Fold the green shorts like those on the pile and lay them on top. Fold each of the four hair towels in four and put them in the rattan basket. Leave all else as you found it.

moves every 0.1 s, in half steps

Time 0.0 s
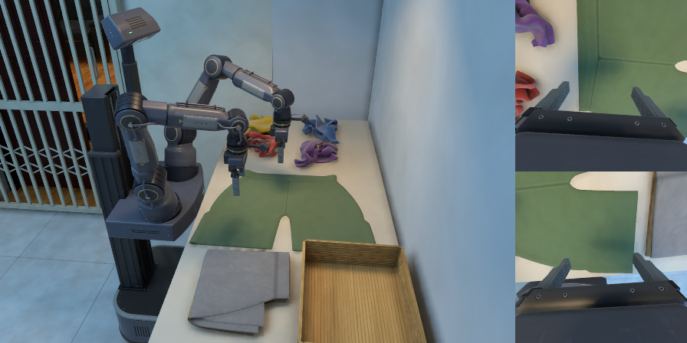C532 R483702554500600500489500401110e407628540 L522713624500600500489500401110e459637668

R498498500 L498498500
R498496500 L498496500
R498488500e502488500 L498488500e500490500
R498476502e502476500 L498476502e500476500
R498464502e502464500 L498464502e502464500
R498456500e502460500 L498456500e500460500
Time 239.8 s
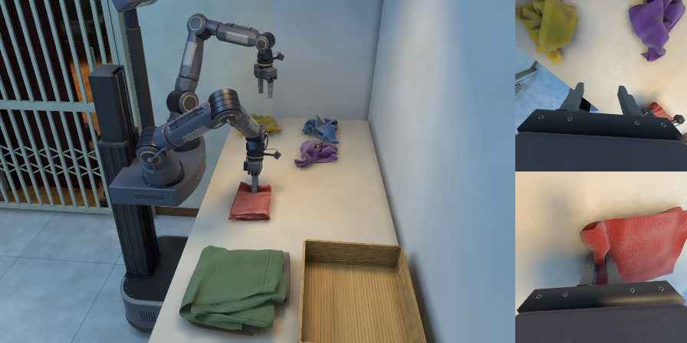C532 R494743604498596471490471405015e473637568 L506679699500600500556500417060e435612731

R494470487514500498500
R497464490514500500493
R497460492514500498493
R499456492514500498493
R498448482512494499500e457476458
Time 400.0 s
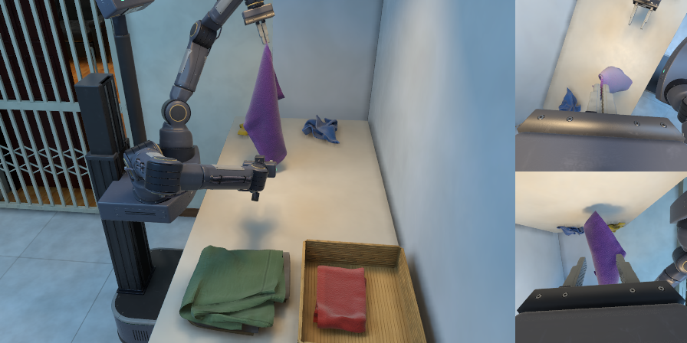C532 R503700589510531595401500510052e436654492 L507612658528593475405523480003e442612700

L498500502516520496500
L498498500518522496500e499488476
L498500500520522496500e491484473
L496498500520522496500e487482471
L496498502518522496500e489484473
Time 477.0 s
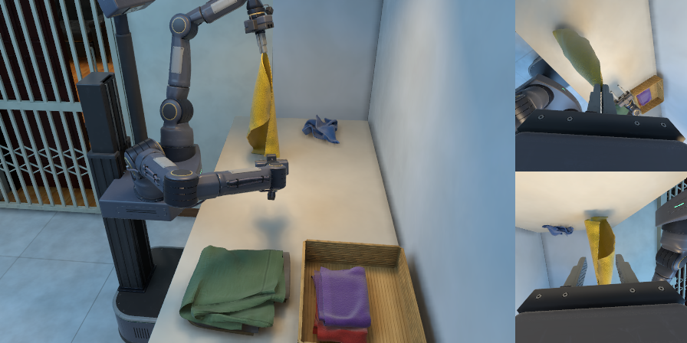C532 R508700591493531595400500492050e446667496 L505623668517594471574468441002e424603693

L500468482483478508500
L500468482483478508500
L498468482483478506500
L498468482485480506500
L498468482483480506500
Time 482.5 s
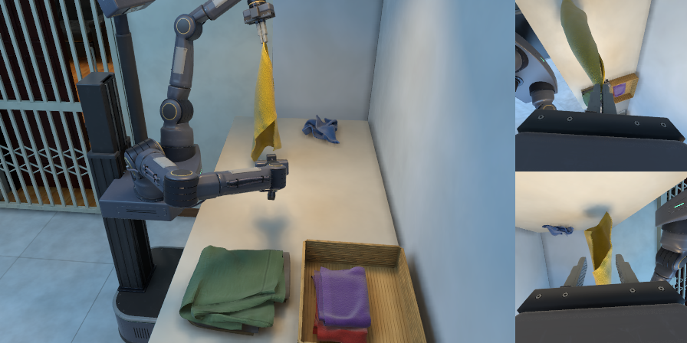C532 R508700591493531595400500492050e446667496 L505612661518588457589467470002e429603691

hold
hold
hold
hold
hold
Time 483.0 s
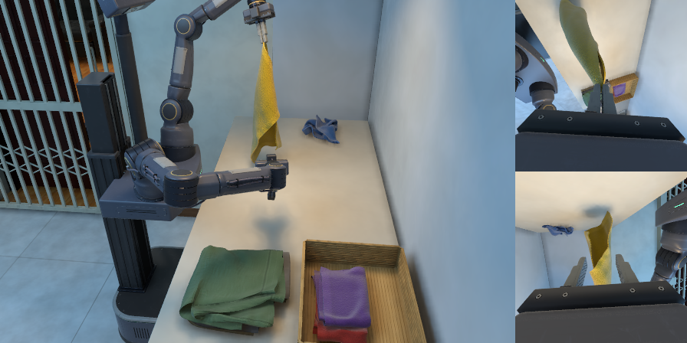C532 R508700591493531595400500492050e446667496 L505612661518588457589467470002e429603691

hold
hold
hold
hold
hold
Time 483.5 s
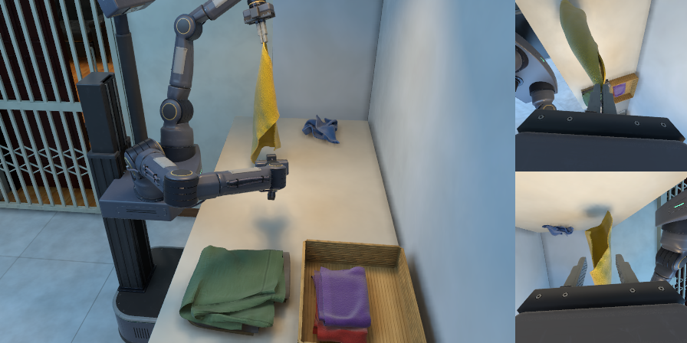C532 R508700591493531595400500492050e446667496 L505612661518588457589467470002e429603691

hold
hold
hold
hold
hold
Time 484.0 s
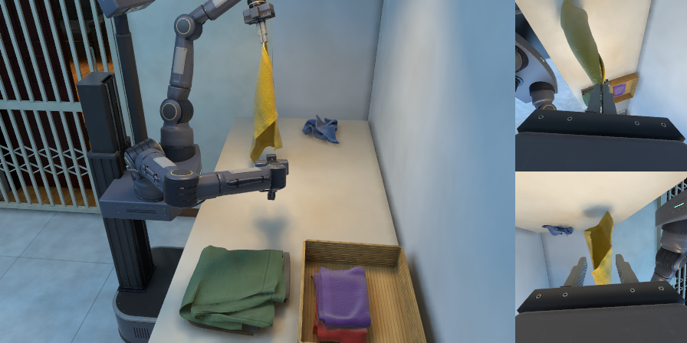C532 R508700591493531595400500492050e446667496 L505612661518588457589467470002e429603691

R500510536500508500500
R504520570500514500500e519512510
R503524586500516500500e528516515
R505524586500518500497e532512521 L498500500498500500500
R505524584500518500500e535512522
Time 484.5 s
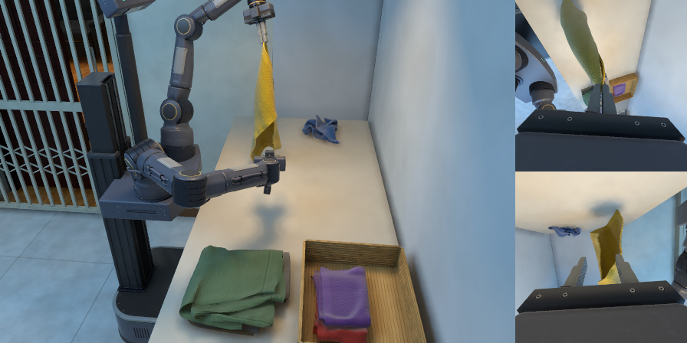C532 R510706608505531595400500505050e451669499 L505612661518588457589467470002e429603690

R505524586500518500500
R505524586500518498500
R503524584500518500500
R503524584500518500500
R505522578500518500500
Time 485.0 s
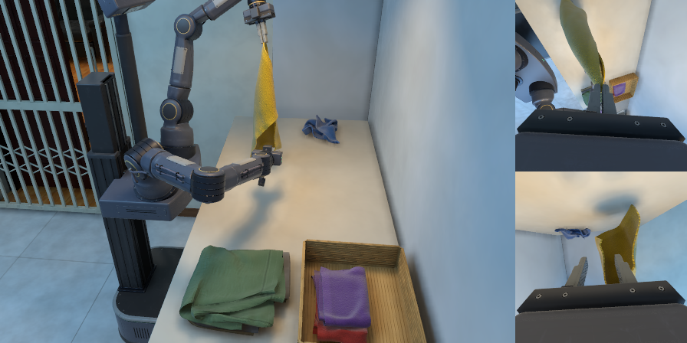C532 R512712630519531593402500520047e463672508 L505612662518588456589467470002e429603691

R503514548
R500504518
hold
hold
hold
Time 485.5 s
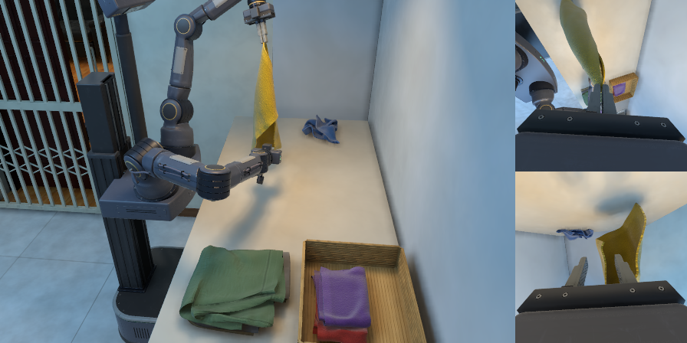C532 R512713634522531593403500523047e467672513 L505612662518588456589467470002e429603691

hold
hold
hold
R500498500
hold
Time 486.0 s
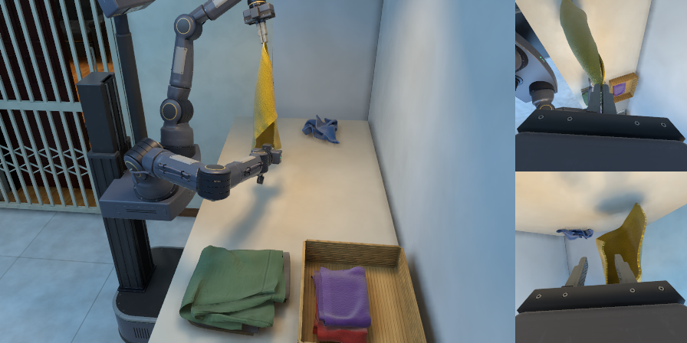C532 R512713634522531593403500523047e467672513 L505612662518588456589467470002e429603691

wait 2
R498498498
R499500510500502500497
R505506530
R509510545
R511512549
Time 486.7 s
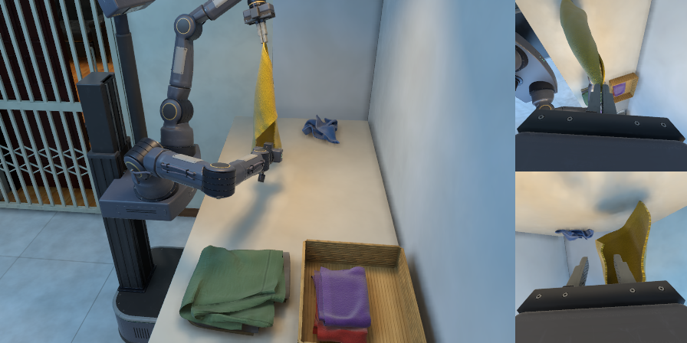C532 R514715641523531592403500524044e470673517 L505612662518588456589467470002e429603691

R510512551
R510512551
R511510549500500498496
R509510549
R508508537500500500500
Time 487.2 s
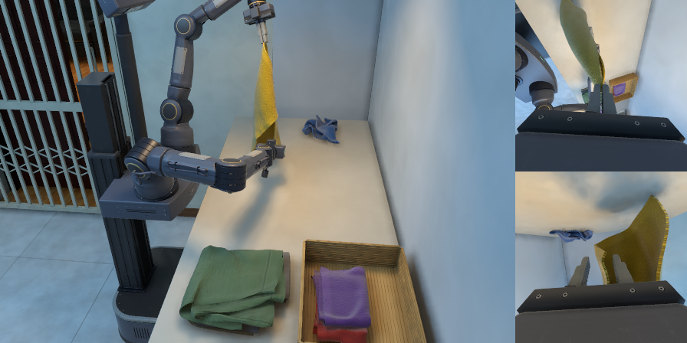C532 R517718654523531592403500524040e478676528 L505612662518588456589467470002e429603691

R502504518
hold
R498498498
hold
hold
hold
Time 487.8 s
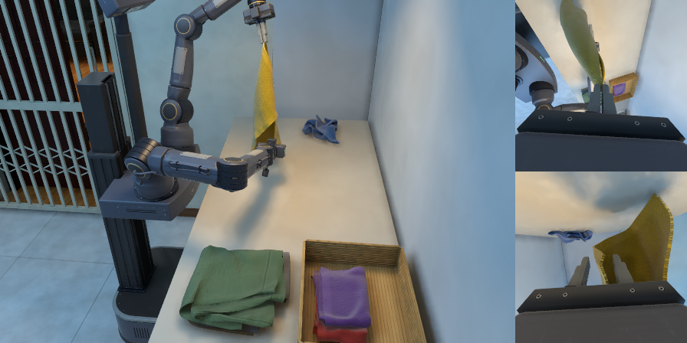C532 R517718655523531592403500524040e479677531 L505612662518588456589467470002e429603691

hold
hold
hold
R501506506500500500492
R501512512500500500460
R501510510
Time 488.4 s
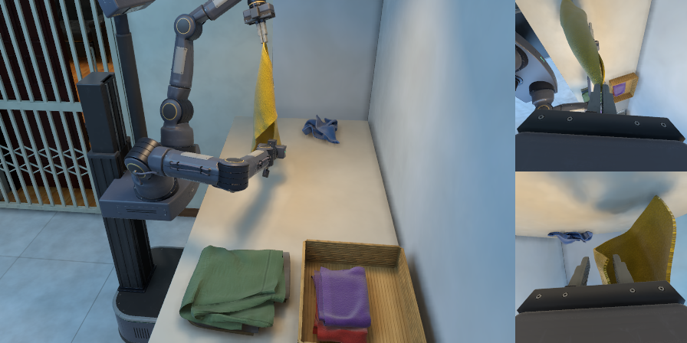C532 R518720657523531592403500524040e479678532 L505612662518588456589467470002e429603691

R498502504
hold
hold
hold
hold
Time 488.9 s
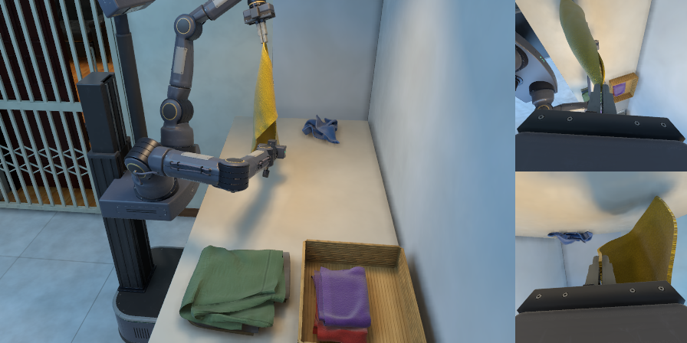C532 R518720657523531592403500524003e480678532 L505612662518588456589467470002e429603691

hold
hold
hold
hold
hold
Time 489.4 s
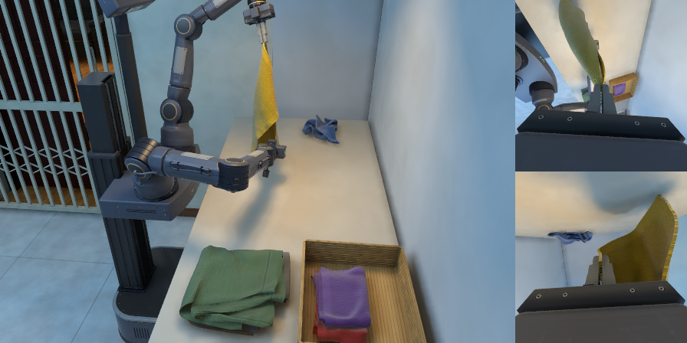C532 R518720657523531592403500524003e480678532 L505612662518588456589467470002e429603691

hold
hold
R492480481494500501500 L496500500508508495500
R486464463490498501500 L496504500517518492500
R483454454488498501500 L496506498521524490500
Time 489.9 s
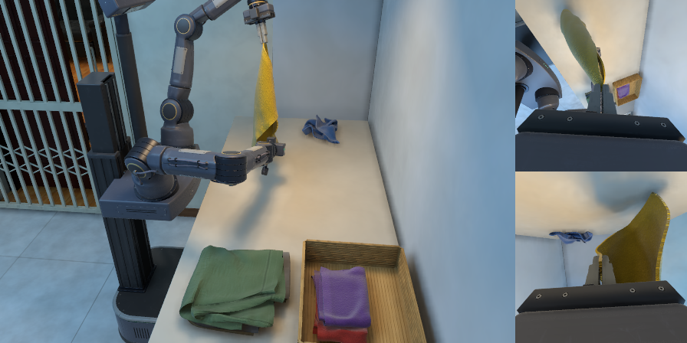C532 R516716652522535591403500523003e478671530 L505612662518591462585466460002e429603690

R483456452486496504500 L498508496521526490500
R483456454486496504500 L498508498519526490500
R483456454488498503500e462424484 L496506500521524490500
R483458456488498503500e460432484 L496506500521524490500
R485456453486498502500e456432487 L496506498521526490500
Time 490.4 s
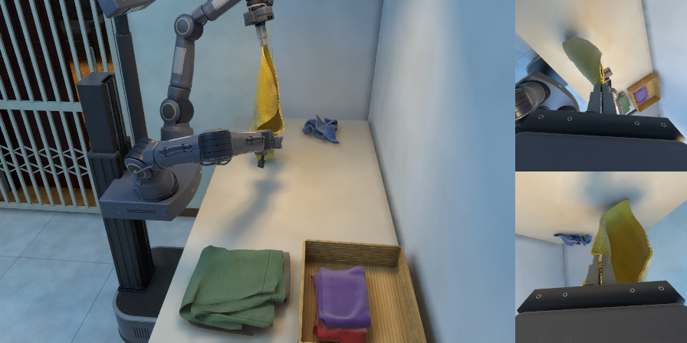C532 R512705640519546587402500521003e469649526 L505615662519595474570468436002e430603689

R483456454486496502500e453432489 L498506500519526490500
R483456454488496503500 L498506500519524490500
R483456454488498503500 L498506500521524490500
R483458454488498501500 L498508498521526490500
R481466458486498502500 L496512500515528490500
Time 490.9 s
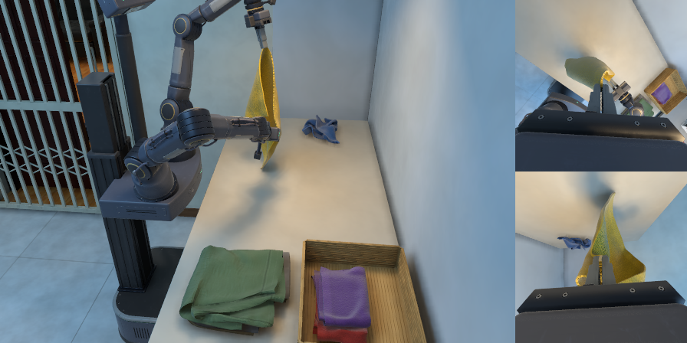C532 R508694628516556581402501519003e455633523 L505617661523596486551476418002e428602689

R481470460484498504500 L492518501511532491500
R480474462482496504500 L490522503509534491500
R481474460482496502500 L488524501509536491500
R481476458482498502500 L490522501509536491500
R481476460484498502500 L490522501509534491500
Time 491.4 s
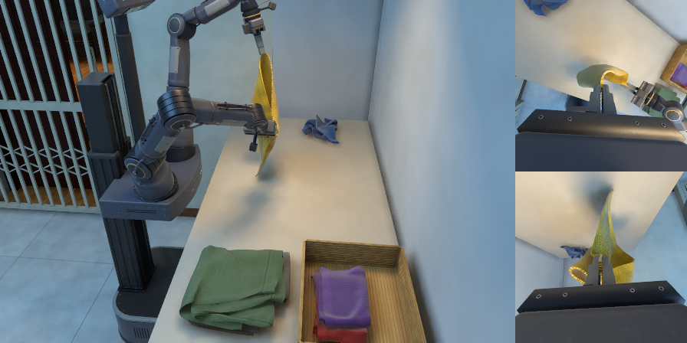C532 R504688618513568572402501518003e443621525 L503623662527595486521480404002e422603693

R481476460484498504500 L490522501509534491500
R481476460482498504500 L490522501509534491500
R479474460482498502500 L490522501509534491500
R482474462484498502500 L490522501509534491500
R481474460484498502500 L490522499509534491500
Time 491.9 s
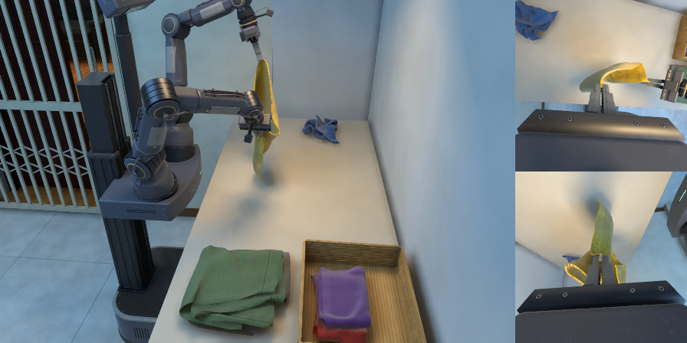C532 R499681607510578562401500516003e432614528 L501629662530594485490488401002e416603696

R481476460482498504500e470486503 L490522499509534491500
R479474460482496502500 L490522501509536491500
R479474460484496502500 L490522501509536491500
R479476458484498504500 L490522501509534491500
R481476458482498504500 L488524499509534491500
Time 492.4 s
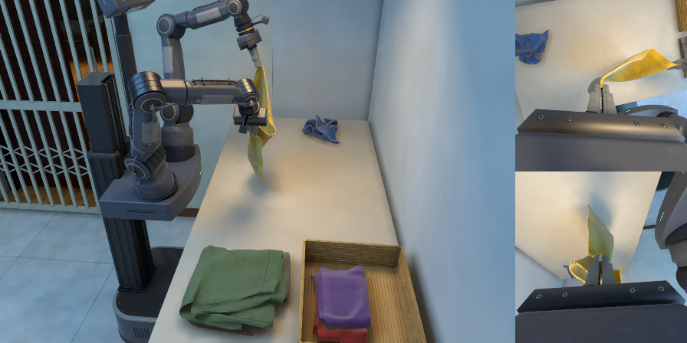C532 R494675597507587549401500514003e424610530 L499635662533593483459498409002e411604698

R482484462482498502500 L488524499501532492500
R480494464484498502500 L488530499495534494500
R480500466486498502500 L488530499491532495500
R480502464484498502500 L488532497491532495500
R480502464484500502500 L486532498491532495500
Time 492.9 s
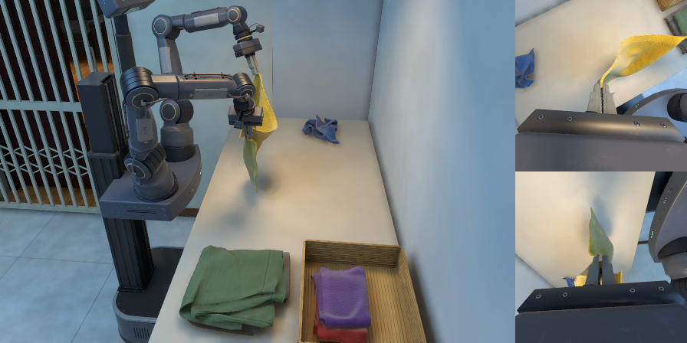C532 R490674587505593537401500513003e418607531 L497644662531590470434497425002e405605700

R480500464484500502500 L484532500491534495500
R480500464484498502500 L484532500491534495500
R480500464484498502500 L486530500491532495500
R480500464484498502500 L486532500491532495500
R480498464484498502500 L484532500491534495500e503502506
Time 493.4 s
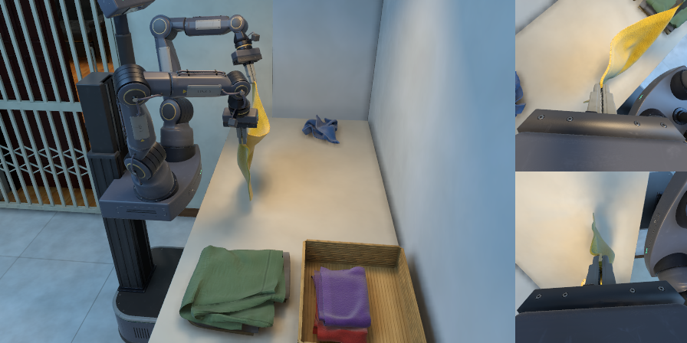C532 R485674578503597523401501512003e413606533 L494652662523586454415495447002e403606701

R480498464484498502500 L484532500491534495500
R482498464484500502500 L484530500491532495500
R480500464484500502500 L484532500492532497500
R480500464484498502500 L484532500492534497500
R480500462484498502500 L484532500491534495500
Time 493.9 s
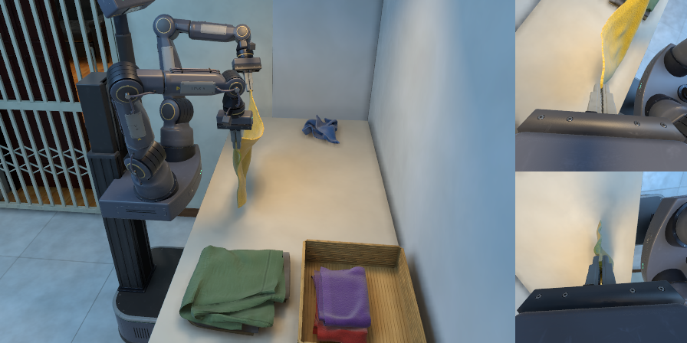C532 R481674569502600510401501511003e408604535 L490661662511581442403495475002e405605700

R482498464484498502500 L484532502491532495500
R480498464484498502500 L484532502493532495500
R480498464484498502500 L484530502493532495500
R480498464484500502500 L482532502491534495500
R482498468486500502500 L484530502491532495500
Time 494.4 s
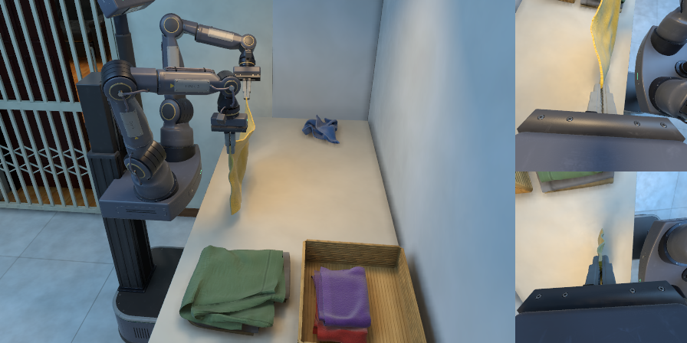C532 R476674559500600496401501511003e403604536 L486669662496576435400499504002e412604697

R487500477490498501500 L490520501494520497500
hold
hold
hold
hold
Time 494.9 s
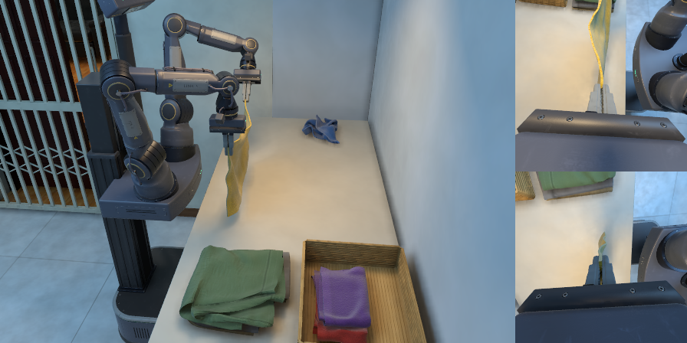C532 R475674557500600493400500510003e402603537 L486671662494575434400500509002e415603696

R498498500
L498498498
hold
hold
L498498500500502500500
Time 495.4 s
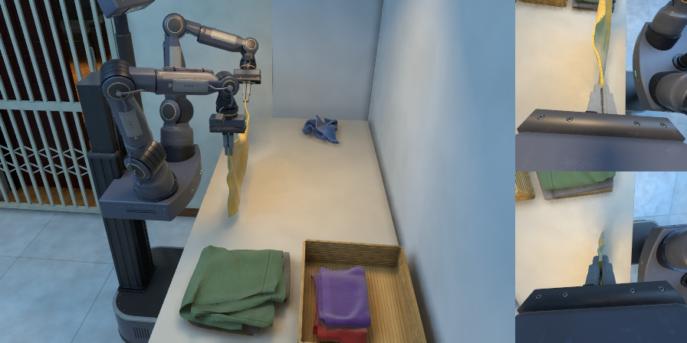C532 R475674557500600493400500510003e402603537 L486671662494575434400500510002e415603696

hold
hold
hold
hold
hold
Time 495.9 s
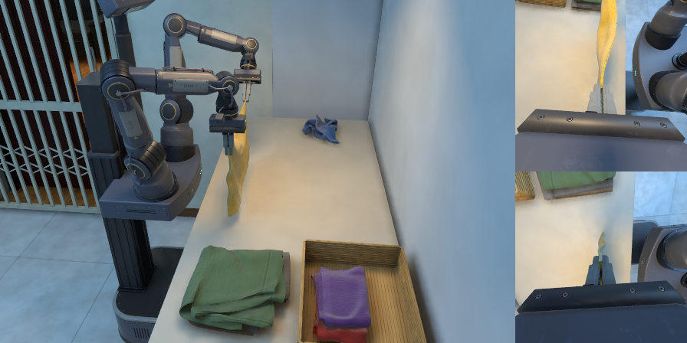C532 R475674557500600493400500510003e402603537 L486671662493575434401500510002e415603696

R500510500500500504500 L500510500500500502500
R502522500501500506500 L502520500501500506500
R506528499501500508500 L504528502501500508500
R506524499501500506500 L506526501503500506500
R514520498501500508500 L514520500501500506500
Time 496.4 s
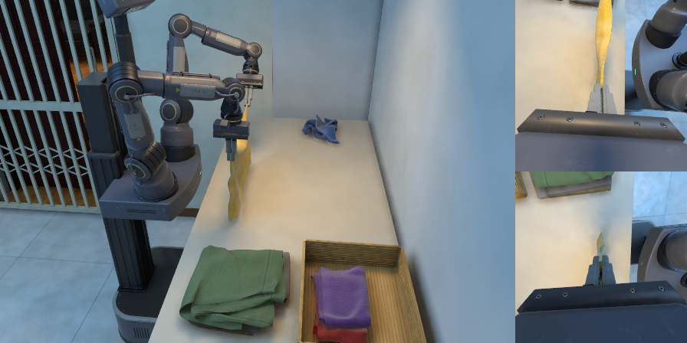C532 R477680557494600493401495510003e408604535 L487677662490575435401495510002e420603694

R524514497501500508500 L524514497501500508500
R530512497501500508500 L530512497501500508500
R530510497501500508500e550518480 L530510497501500508500
R530510497501500508500e552520480 L530510497501500508500
R530512497501500508500 L530512497501500508500
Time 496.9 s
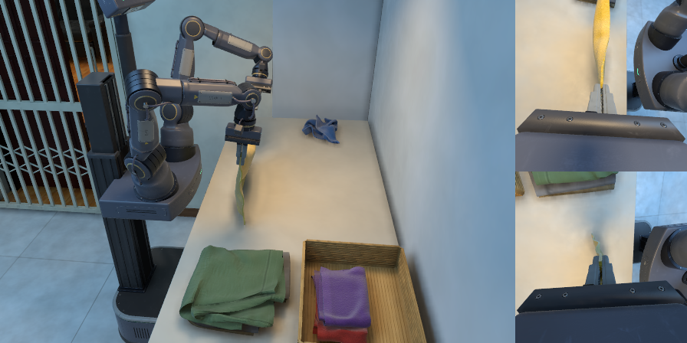C532 R485683556487599494401487510003e421608530 L495680662484575436401487510002e433604689

R538522496501498506500 L538522496503500506500
R544532495500498504500 L544532495502500504500
R550538495500500504500 L550538495502500504500
R552540496500500504500 L550540495502500504500e571526472
R554548496500500500500 L552546496506502499500
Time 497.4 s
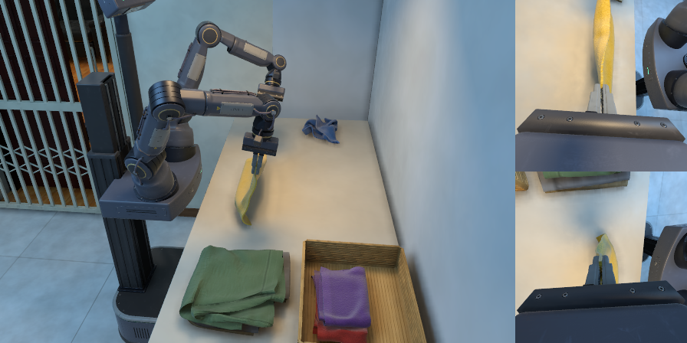C532 R498692555482598494402483510003e436615528 L508689660480576437402483510002e449608683

R554554494 L556552494506502495500
R556558494499500494500 L558558496508500495500
R558558494499500494500e554542494 L558560496507500493500
R554560494499500492500 L554560494509500491500
R550560495501500490500 L548560495511500489500
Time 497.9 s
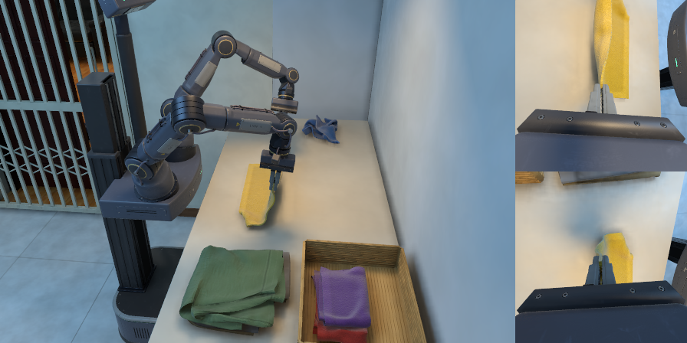C532 R512708554487599494401488510003e450625527 L523705659484581443401488510002e464617679

R546560497499500490500 L544560495511500489500
R542556495499500490500 L542558497511502489500
R528536497 L528538497507502493500
R508512499
hold
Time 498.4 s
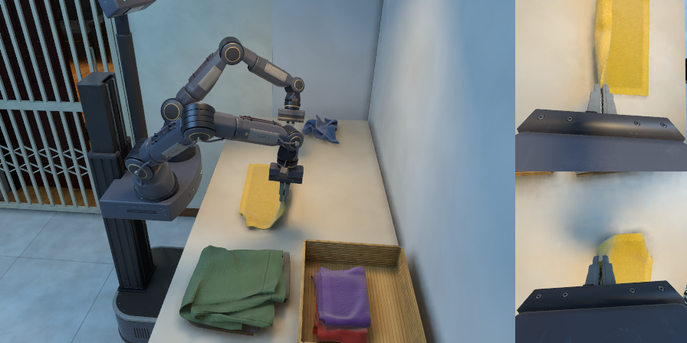C532 R520718553492599494401493510003e457631527 L530714658489585448401493510002e471622676

hold
hold
hold
hold
hold
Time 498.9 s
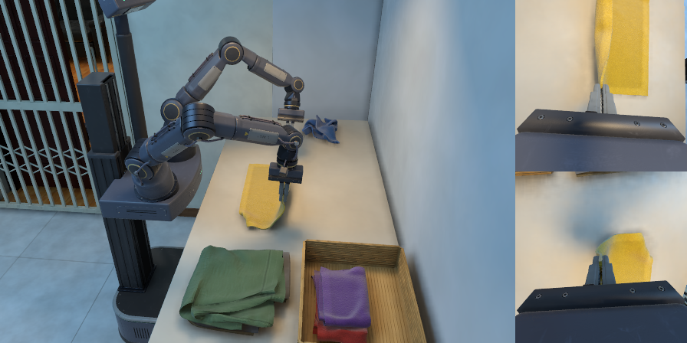C532 R520718553492599494401493510003e457631527 L530714658489585448401493510002e471622676

R494494501500500498500 L494494501
R472472501 L472472503498500500500e478480500
R448448504 L448448506494500499500e453460509
R434434505500500498500 L434434507492500499500e438452519
R434434507 L434434507490500499500e434456523
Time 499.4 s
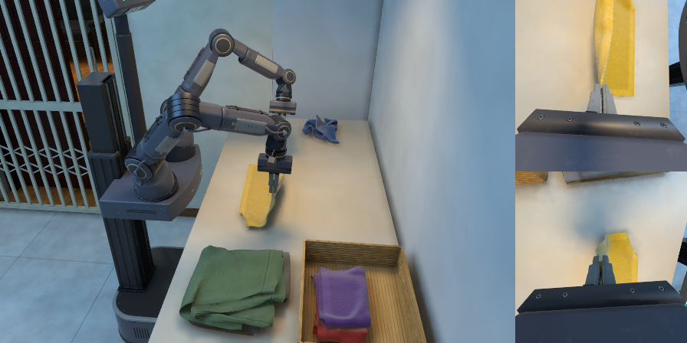C532 R509707554494600493401495510003e448623527 L520704659490583445401494510002e462615678

R436436507 L436436505490500499500e432460524
R436436507500500498500 L434436505490500499500
R438438505 L438438505492500499500
R442444504500500496500 L442444506494500499500
R446446506500500496500 L446446506494500497500
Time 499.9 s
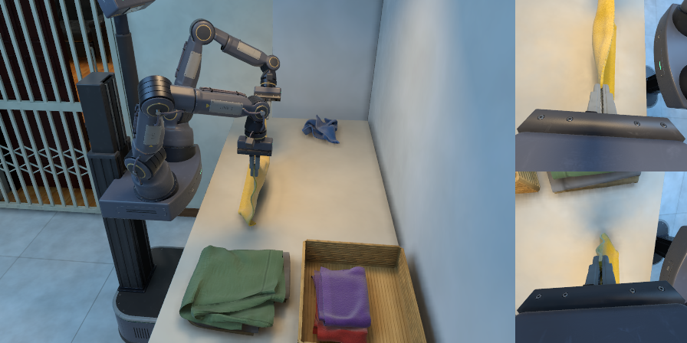C532 R494692555496600493401497510003e429612528 L505689661491579439401496510002e443606685

R446448506500500496500 L446448506494500497500
R446448506500500496500 L446446506494500497500
R448448504500500496500 L448448504494502497500
R458454503 L458454503
R468460504 L470460501498500498500
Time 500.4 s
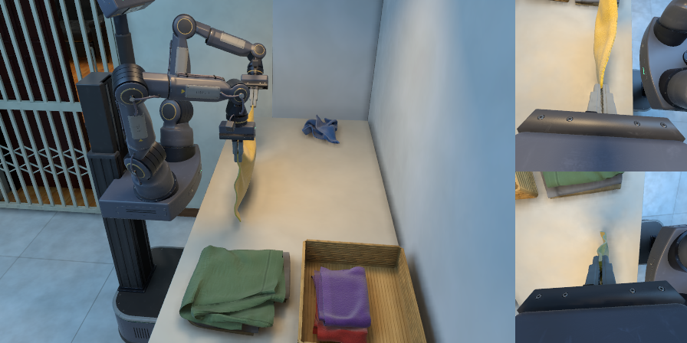C532 R482679557499600493401500510003e412605533 L492676662493576435401500510002e425603692

R476464503 L476464503
R478466502 L476466503
R484476502 L482476502
R492490499
hold
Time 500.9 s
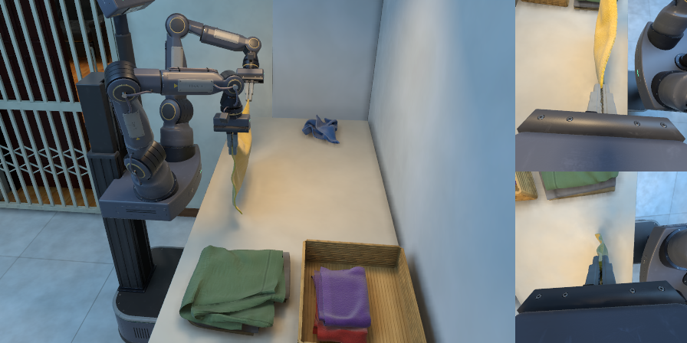C532 R478674557499600493401500510003e406604535 L489670662494576435400500510002e418603695

hold
hold
R498498500500500498500
hold
hold
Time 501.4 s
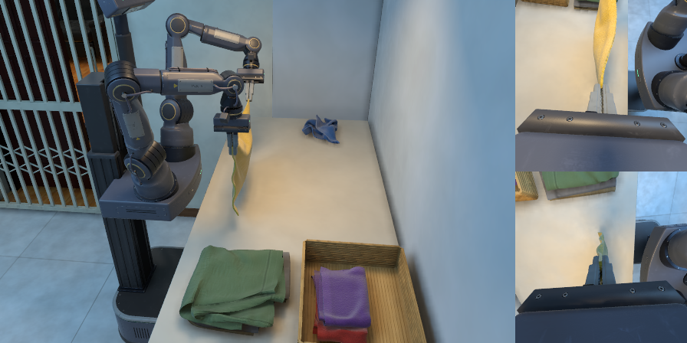C532 R479674557499600493401500510003e406604536 L489671662494576435400500510002e418603695

R498500500
hold
hold
hold
hold
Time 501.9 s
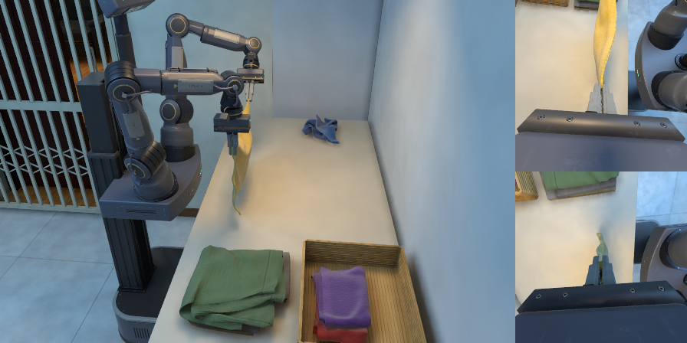C532 R479674557499600493401500510003e406604535 L489671662494576435400500510002e418603695

hold
hold
hold
hold
hold
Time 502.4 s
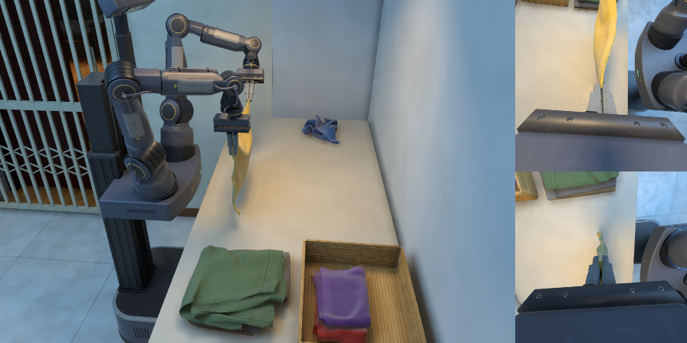C532 R479674557499600493401500510003e406604535 L489671662494576435400500510002e418603695

hold
hold
hold
hold
hold
R492500501498500502500 L492510501500500502500
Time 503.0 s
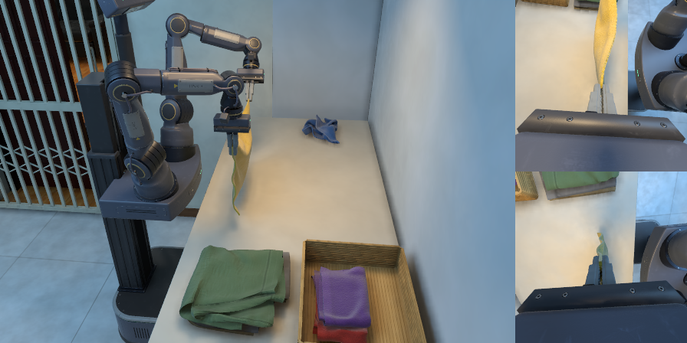C532 R479674557499600493401500510003e406604535 L489671662494576435400500510002e418603695

R488502501 L488522501
R486504502496500504500 L486530502500502504500
R488504499496500504500 L488528499501502506500
R504504500497498508500 L506526499501500508500
R522504498499498510500 L524522497501500510500
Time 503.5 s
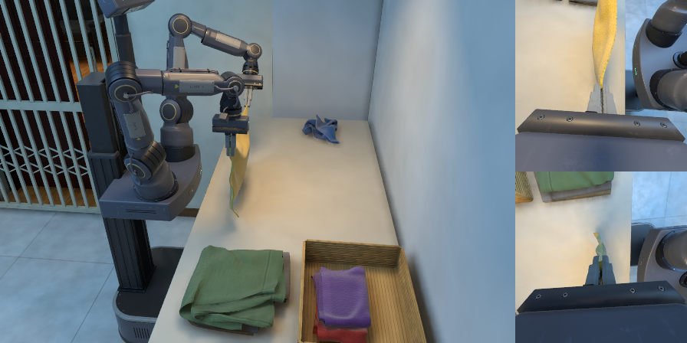C532 R477675557495599490401496510003e408604535 L487677662490575435401495510002e422603693

R534506496501500512500e568520474 L536518496501500512500
R536508496501500512500 L536518496501500512500
R536510496501500510500 L536520496501500510500
R538514496501500508500 L536524496501500508500
R540516496501500506500 L538524496501500506500e561514473
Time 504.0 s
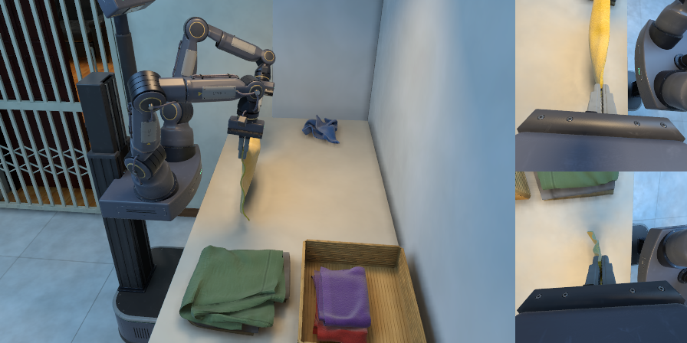C532 R487678556485598491402486510003e425610530 L497683661482575436402485510002e438605687

R540516496501500506500 L540524498501500506500
R540522496 L540526496
R540528496 L540528496502500500500
R538532498 L540528496
R538534496 L538530496502500500500
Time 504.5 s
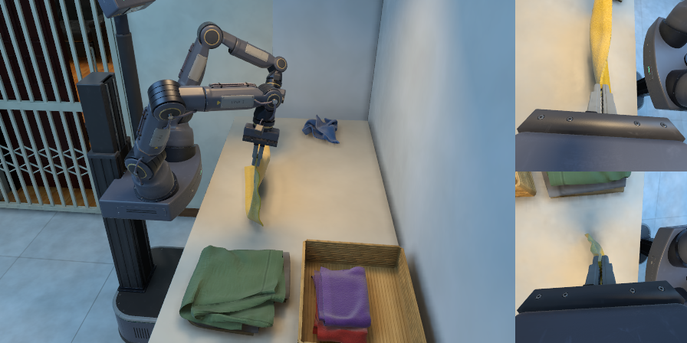C532 R498684555482598491402483510003e437616529 L508690660480575437402483510002e452609682

R540542496 L540534496504500500500
R542550495500500498500 L540538496506500497500
R542554495 L540542498506500495500
R538552496500500496500 L540542498504500496500
R536554496499500494500e538532494 L538540496506500495500
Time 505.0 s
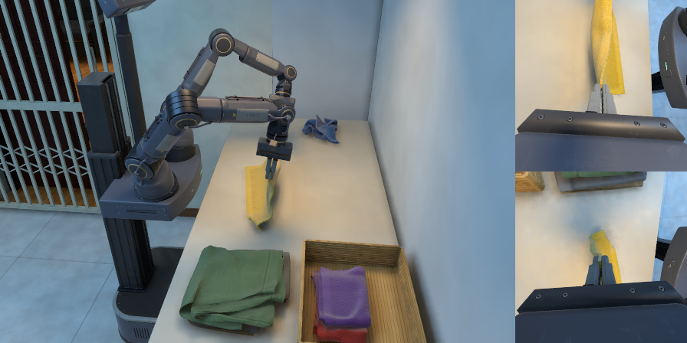C532 R509697554483598491402484510003e448622528 L519700659481577440402484510002e463616679

R536556496499500492500 L536538496507500493500
R534556496499500492500 L534536496507502491500
R534554496499500492500 L534538496507502491500e530526483
R538560496499500492500 L538540496509500491500e532526478
R540560496499500492500 L540538496511500491500
